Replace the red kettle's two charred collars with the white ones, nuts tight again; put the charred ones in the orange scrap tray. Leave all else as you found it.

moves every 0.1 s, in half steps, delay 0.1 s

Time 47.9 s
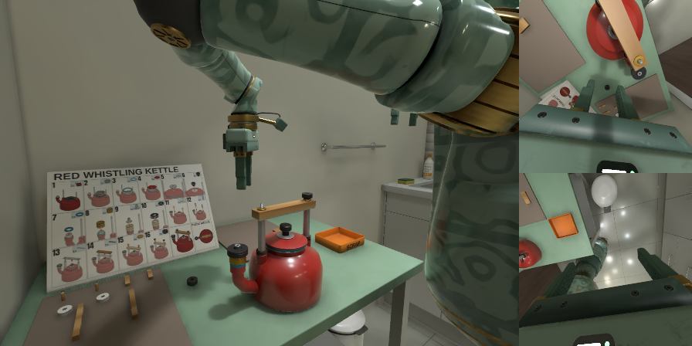C507 R625486458499600502585500553110e694435431 L496524387499600501460500408039e481460316

L606490510499616498500
L606494510499614498500
L606498508499612498500
L599502508499606498500e519476559
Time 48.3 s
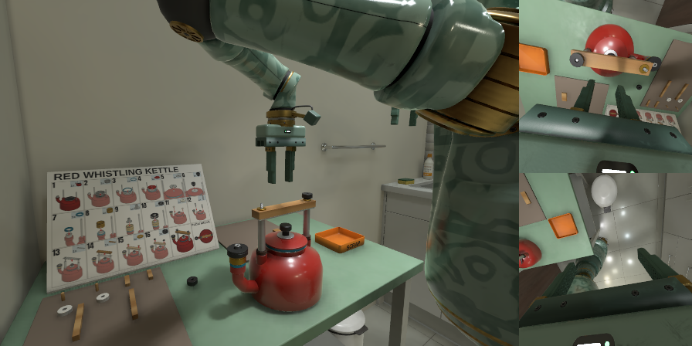C507 R625486458499600502585500553110e694435431 L518522389499600500405499468039e484456326

L573514506499578498500
L545522504499548498500
L520516502499520498500
L506506500
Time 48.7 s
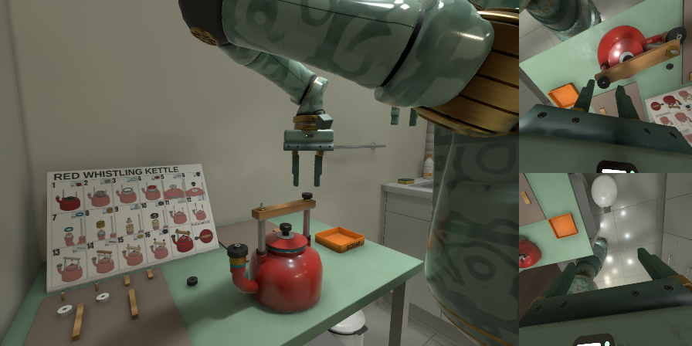C507 R625486458499600502585500553110e694435431 L529526390500600500400500508039e486454334

hold
hold
hold
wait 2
L500514500
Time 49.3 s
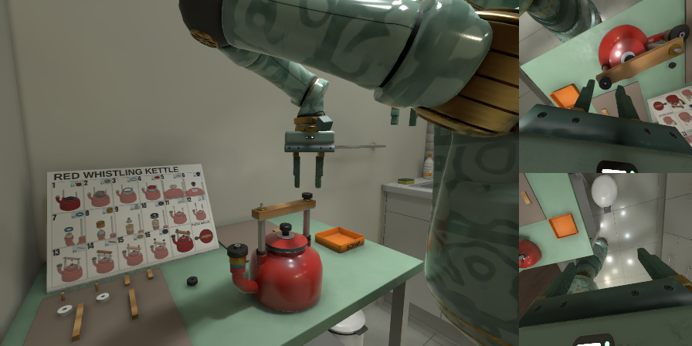C507 R625486458499600502585500553110e694435431 L529526390500600500400500508039e486454334

L503530501
L503534501
L501526502
L500514500
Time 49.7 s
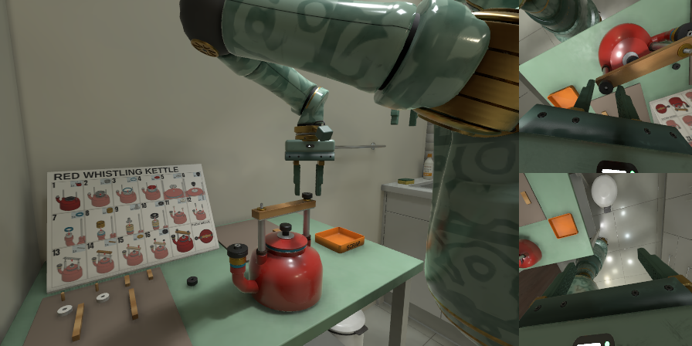C507 R625486458499600502585500553110e694435431 L529532391500600500400500508039e485457336

hold
hold
L499498498500502500496
hold
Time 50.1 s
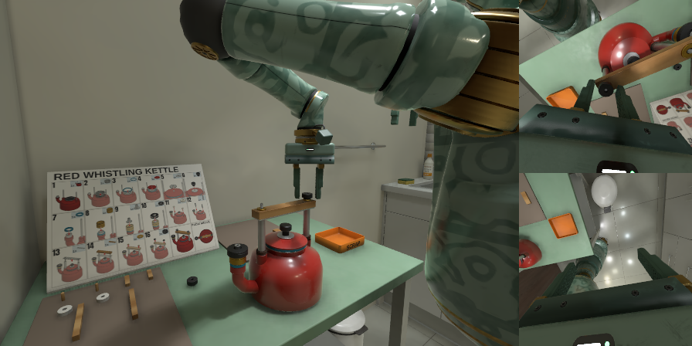C507 R625486458499600502585500553110e694435431 L529533391500600500400500508039e485458336

hold
L502500499502500499496
hold
L500498500500500500496
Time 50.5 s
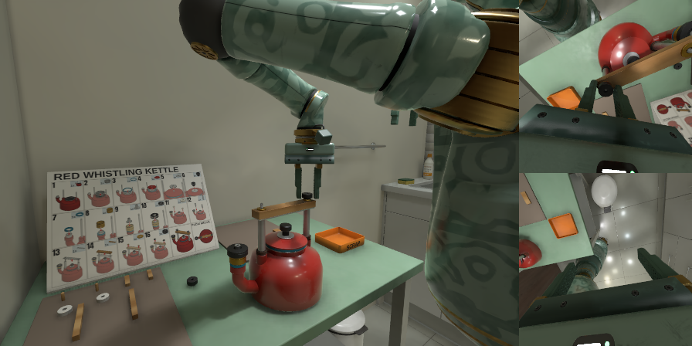C507 R625486458499600502585500553110e694435431 L529533391500600500400500508031e485458336

L500498500
L502500499500500500496
hold
L502500499500500500496
hold
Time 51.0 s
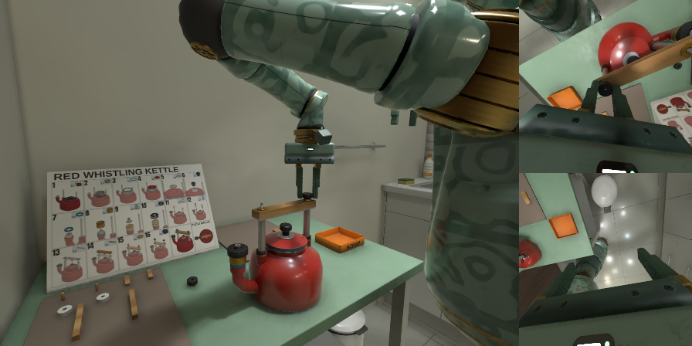C507 R625486458499600502585500553110e694435431 L529532391500600500400500508025e485458336

L502500499500500500496
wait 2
L500500500500454500490
L500500500500406500500
L500500500500386500500
L500500500500392500500
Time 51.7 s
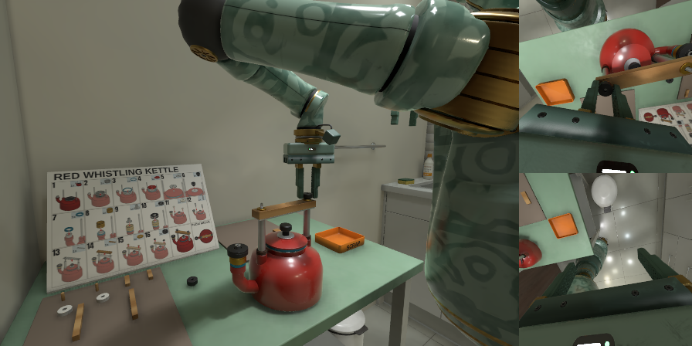C507 R625486458499600502585500553110e694435431 L529532391500600500403500476025e485459336

L500500500500416500500
L502500499498444501500
L502500499498458501500
L500500500500462500500
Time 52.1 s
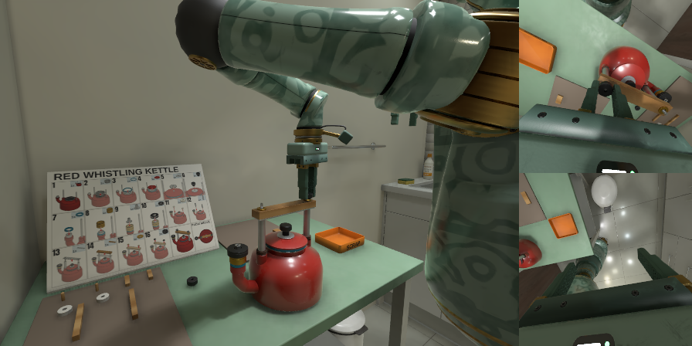C507 R625486458499600502585500553110e694435431 L529532391500600500437500422025e484462336

L500500500501462502500
L500500500499458503500
L500500500498432501500
L502500499498404501500e499506503
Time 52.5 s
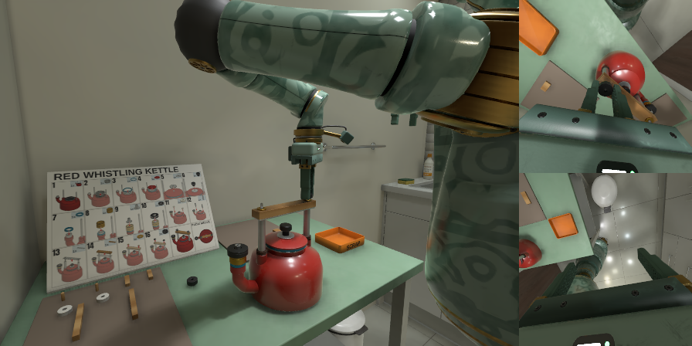C507 R625486458499600502585500553110e694435431 L529532391500600500465500406025e483463336

L500500500498388501500
L500500500499386503500
L502500499499386503500
L502500499498386501500
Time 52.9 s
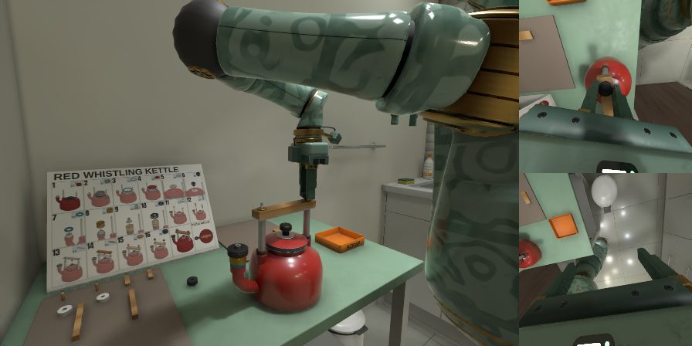C507 R625486458499600502585500553110e694435431 L529532391500600500542500409025e483466336

L502500499500384500500
L502500499500386500500
L502500499500386500500
L502500499500386500500
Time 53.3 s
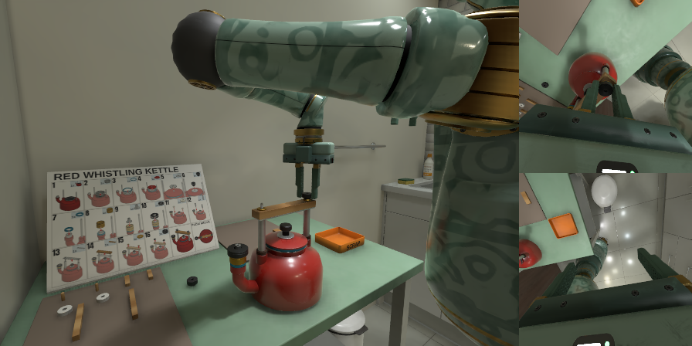C507 R625486458499600502585500553110e694435431 L529532391500600500596500471025e482470336

L500498500500386500500
L500498500500386500500
L500498500499386503500e499514504
L501498497499386503500
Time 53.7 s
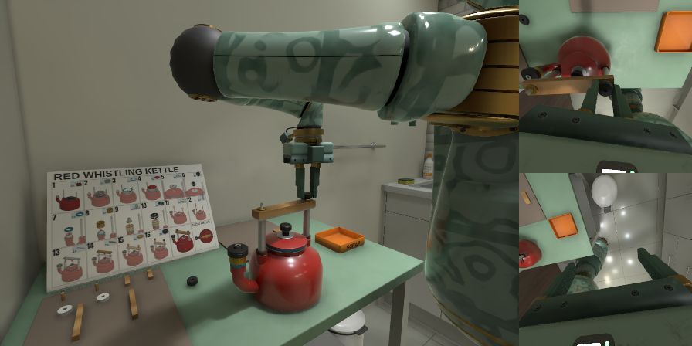C507 R625486458499600502585500553110e694435431 L529532391500600500586500551025e482474336

L501498497499386503500
L501498497498386501500
L502498499498386501500
L502498499498386501500
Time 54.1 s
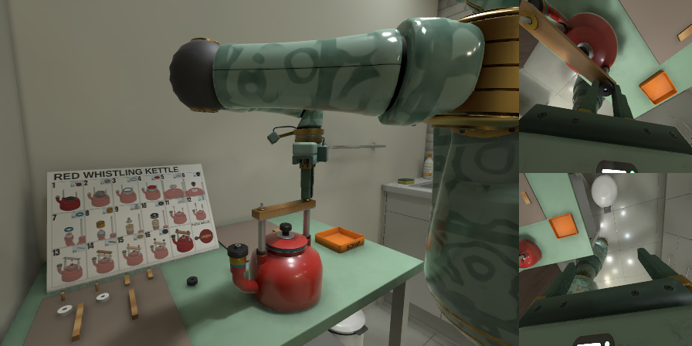C507 R625486458499600502585500553110e694435431 L529532391500600500520500598025e481478336

L500498500498386501500
L499498498498386501500e501514502
L501498497498384501500
L501498497498392501500
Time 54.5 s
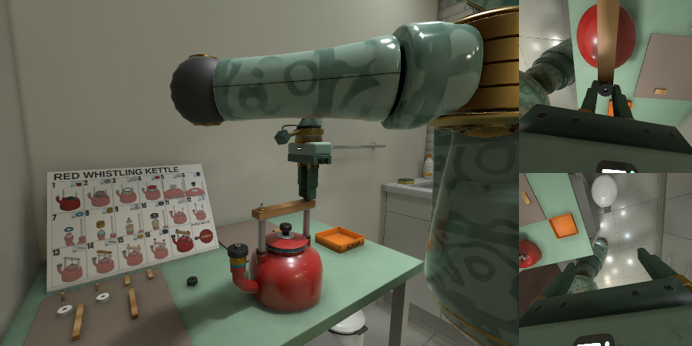C507 R625486458499600502585500553110e694435431 L529532391500600501441500581025e481482336

L501498497498432501500
hold
hold
L501498497500500500500
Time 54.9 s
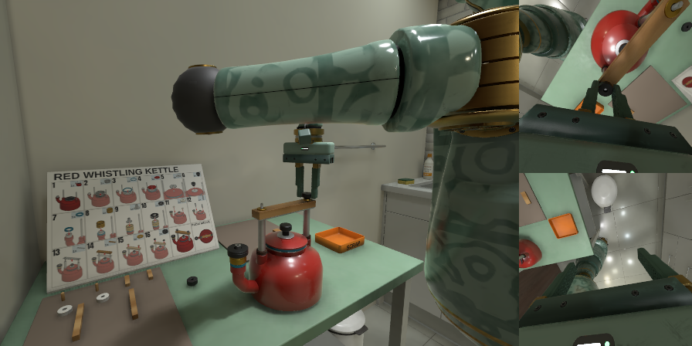C507 R625486458499600502585500553110e694435431 L529532391500600500414500551025e481484336

hold
hold
L500498500500546500510
L500498500500592500508
L499498498500614500500
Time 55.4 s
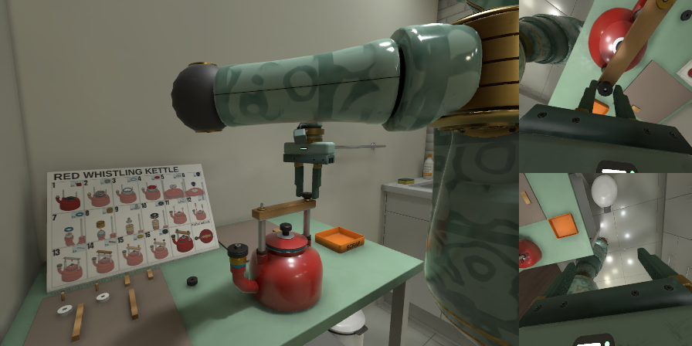C507 R625486458499600502585500553110e694435431 L529532391500600500434500575033e481482336

L500500500500616500500
L502500499500614500500
L502500499499614498500
L499498498499614498500
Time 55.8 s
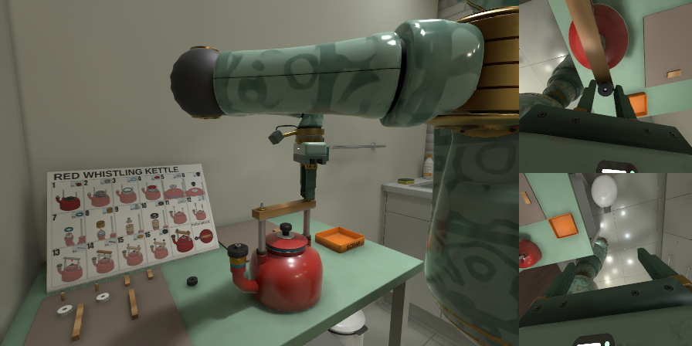C507 R625486458499600502585500553110e694435431 L529532391500600500512500599033e481478336

L499498498500612500500
L500498500500614500500
L502500499500614500500
L500500500500616500500
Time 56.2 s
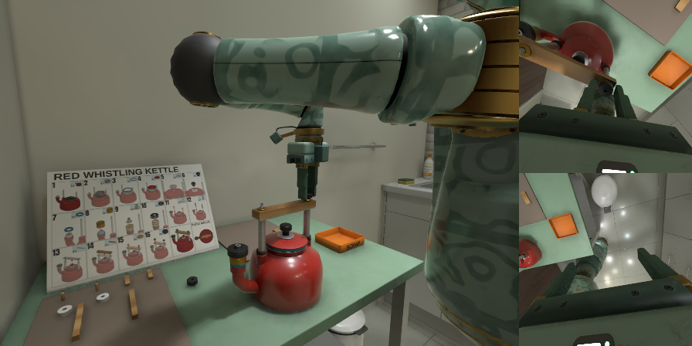C507 R625486458499600502585500553110e694435431 L529532391500600500581500559033e482473336

L499500498502616499500e503474497
L499498498501614497500
L499498498499614498500
L500498500500614500500
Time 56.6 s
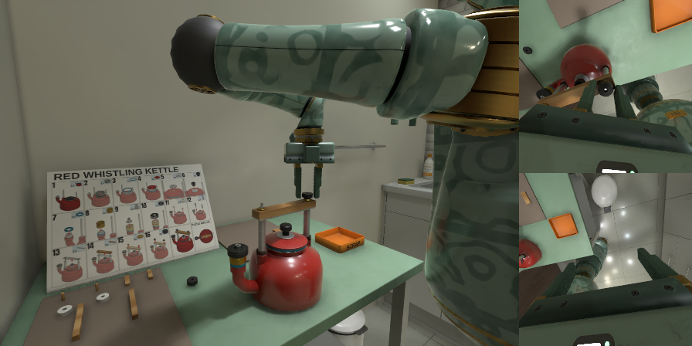C507 R625486458499600502585500553110e694435431 L529532391500600500598500479033e482469336

L501498502500614500500
L502500499500614500500
L501500497499614498500
L499498498499614498500
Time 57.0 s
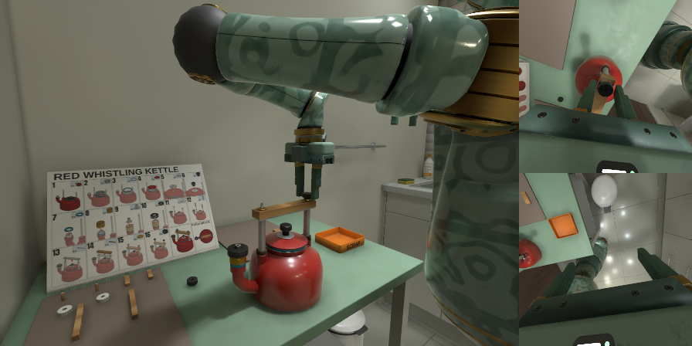C507 R625486458499600502585500553110e694435431 L529532391500600500551500414033e483465336

L500498500499614498500
L500498500500614500500
L502500499500614500500
L502500499502616499500
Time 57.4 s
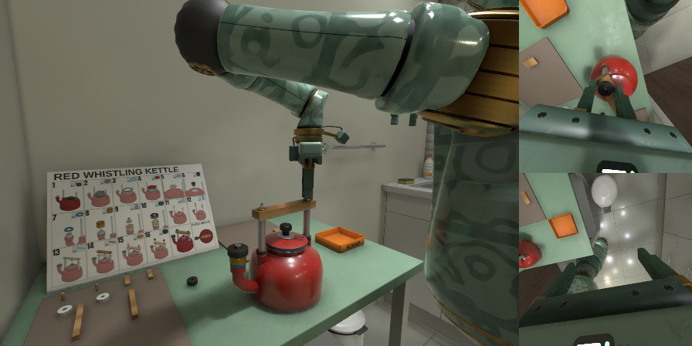C507 R625486458499600502585500553110e694435431 L529532391500600500470500405033e484462336

L499500498499614498496
L499498498499614498500e506480500
L500498500500606500496
L502498499500568500496
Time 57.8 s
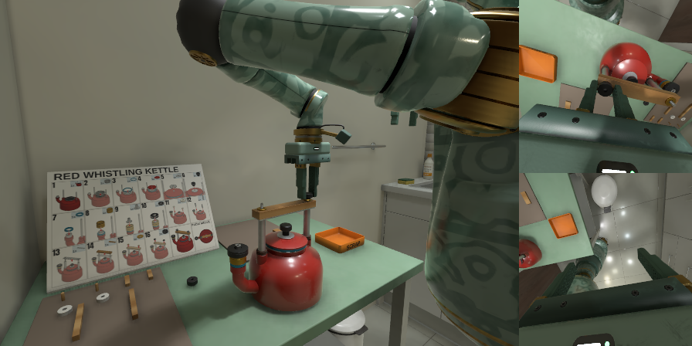C507 R625486458499600502585500553110e694435431 L529532391500600500410500456027e485459336

L500500500500526500496
L500500500500504500496
hold
L500500500500500500496
hold
L500500500500500500505
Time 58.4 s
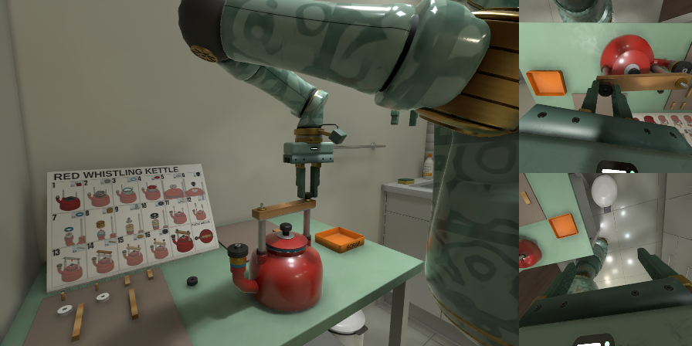C507 R625486458499600502585500553110e694435431 L529532391500600500406500467024e485459336

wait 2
L500500500500454500500
L500500500500406500500
L500500500501388502500
L500500500501386502500
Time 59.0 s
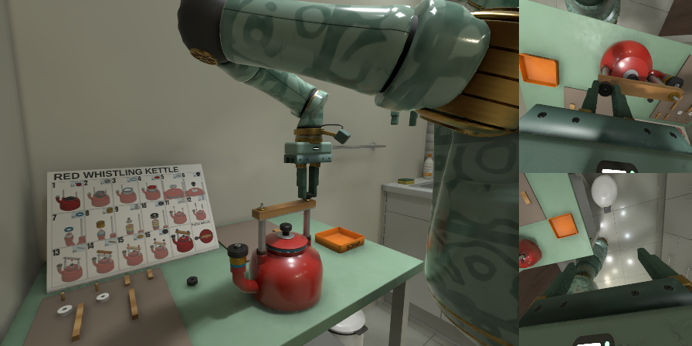C507 R625486458499600502585500553110e694435431 L529532391500600500428500431024e484461336

L500500500501386502500
L500498500501384502500
L500498500500386500500
L499498498500386500500
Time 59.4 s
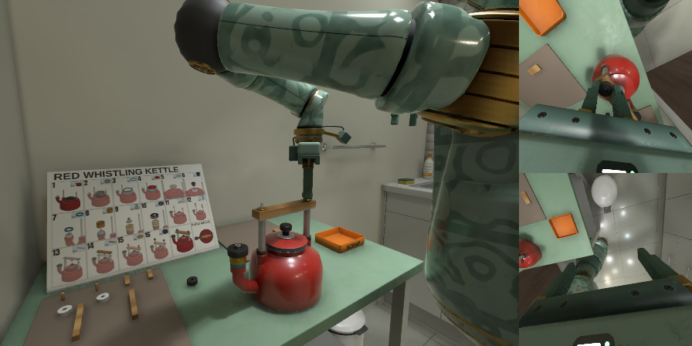C507 R625486458499600502585500553110e694435431 L529532391500600500502500400023e483464336

L499498498498386501500
L499498498498386501500e498510501
L499498498499384503500
L501498497499384503500
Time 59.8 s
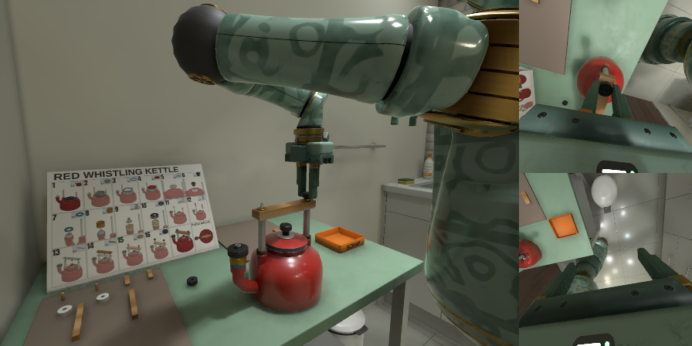C507 R625486458499600502585500553110e694435431 L529532391500600500575500434023e482467336

L501498497498386501500
L499498498500388500500
L499498498500386500500
L499498498500386500500
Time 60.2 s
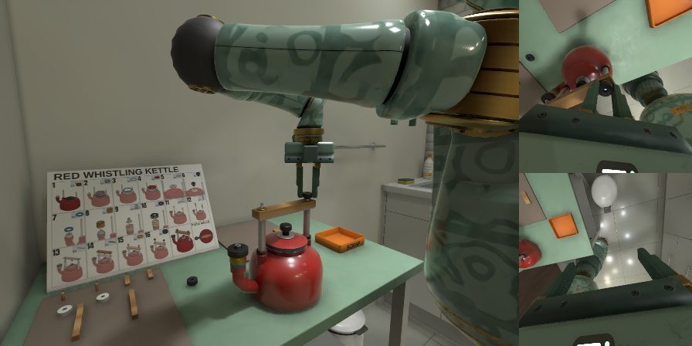C507 R625486458499600502585500553110e694435431 L529532391500600500599500511023e482471336

L502498499501386502500
L502498499499386503500
L499498498500386500500
L499498498500384500500e500512500
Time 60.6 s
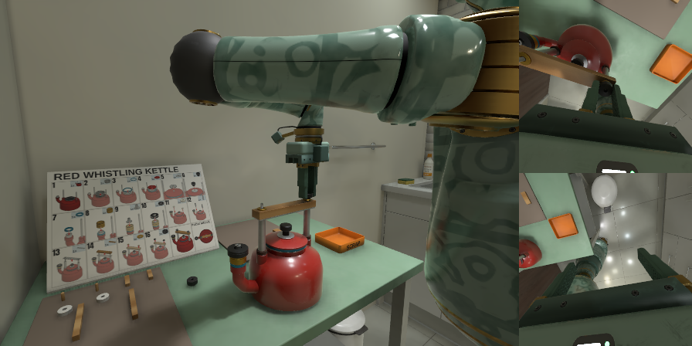C507 R625486458499600502585500553110e694435431 L529532391500600500558500581023e481476336

L502498499498386501500
L500498500498386501500
L500498500501388502500
L501498497499386503500
